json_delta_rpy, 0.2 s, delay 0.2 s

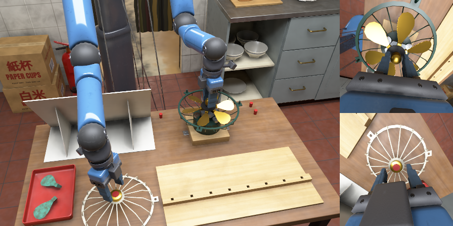R 616 -432 91, 12 7 -99, 48 -88 0, 56. L 539 34 160, 0 0 -100, 94 -33 0, 35. Base. Camera 1167 -622 901, -60 45 -67, 61 80 -1

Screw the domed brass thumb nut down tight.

{"left": {"position": {"x": 0.4, "y": 0.0, "z": -0.1}, "rotation": {"roll": 0.1, "pitch": 0.4, "yaw": 25.7}}}
